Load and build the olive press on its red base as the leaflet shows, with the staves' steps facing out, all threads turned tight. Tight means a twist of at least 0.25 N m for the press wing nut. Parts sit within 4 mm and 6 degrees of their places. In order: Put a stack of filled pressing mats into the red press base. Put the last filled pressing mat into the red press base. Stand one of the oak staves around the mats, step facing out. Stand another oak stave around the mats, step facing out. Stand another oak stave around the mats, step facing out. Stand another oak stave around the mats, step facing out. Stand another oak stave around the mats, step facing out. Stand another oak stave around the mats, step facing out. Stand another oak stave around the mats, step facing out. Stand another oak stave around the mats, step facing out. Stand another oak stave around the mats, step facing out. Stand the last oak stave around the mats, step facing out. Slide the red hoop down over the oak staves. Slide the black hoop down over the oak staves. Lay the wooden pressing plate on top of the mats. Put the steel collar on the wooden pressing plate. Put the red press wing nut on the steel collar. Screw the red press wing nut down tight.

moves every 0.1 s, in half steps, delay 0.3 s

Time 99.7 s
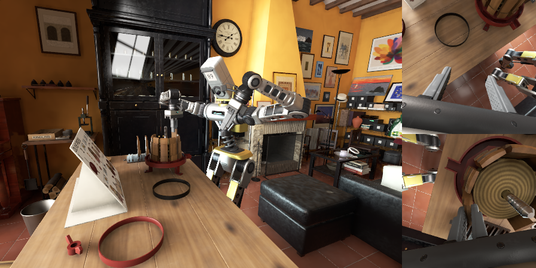C512 R463557527500600501446501416010e436509593 L527535450457588520541500591062e613514464

R496504500
R496508502
R498510502
R498510500
R500510500
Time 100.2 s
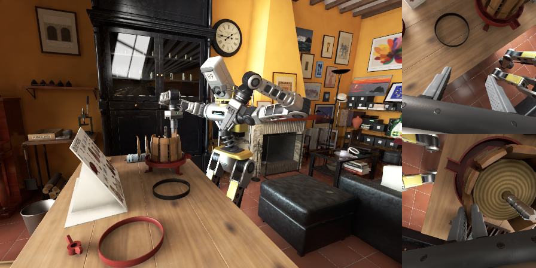C512 R463557527500600500446500416010e436510593 L527535450457588520541500591062e613514464

R500512500
R500512500
R500512500e500498502
R500512500
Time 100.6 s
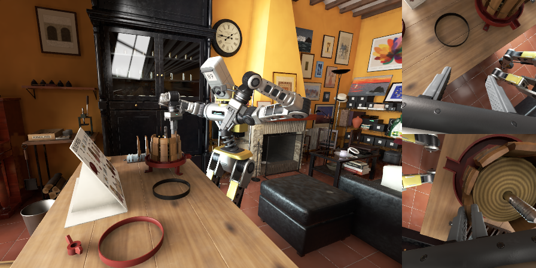C512 R462559527501600500446501416010e436511594 L527535450457588520541500591062e613514464

R500510500
R500510500
R500510500
hold
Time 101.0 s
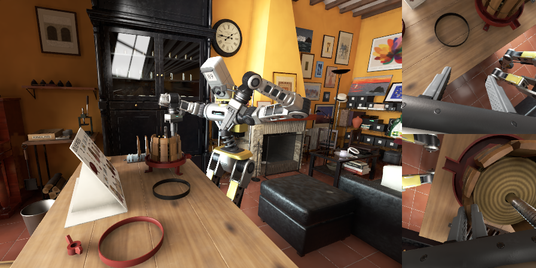C512 R462562527500600500446500416010e436511594 L527536450457588520541500591062e613514464

hold
hold
R500500500
hold
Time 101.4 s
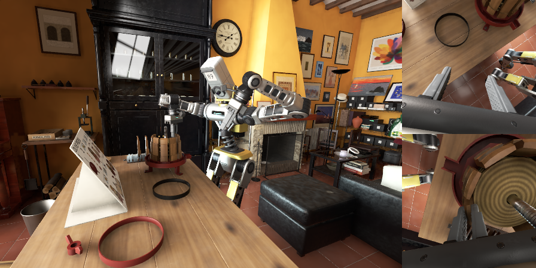C512 R462563527500600500446500416010e436512594 L527536450457588520541500591062e613514464

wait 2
R500500500500500500516
R500502500
R498502500
hold
R500498500
R500482500
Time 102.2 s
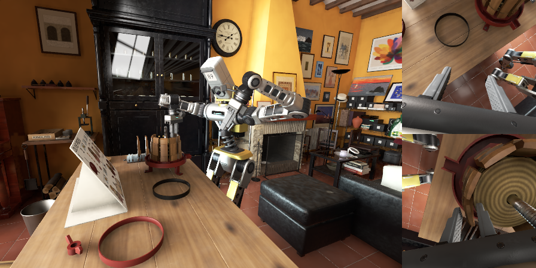C512 R462563527500600500446500416026e436512594 L527535450457588520541500591062e613514464

R494466503
R475468513500506500503
R451478528500514500500
R424496543500520500500
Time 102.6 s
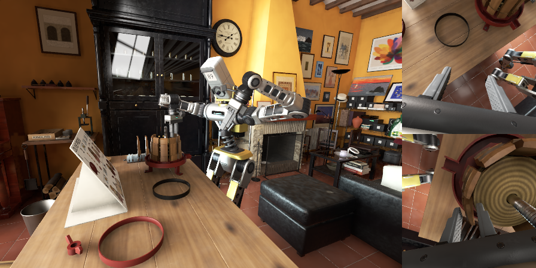C512 R462562527500600500446500416026e436512594 L527535450457588520541500591062e613514464

R405510553500526500500
R396518558500528500500
R394520558500528502500
R396520558500528502500e498514559
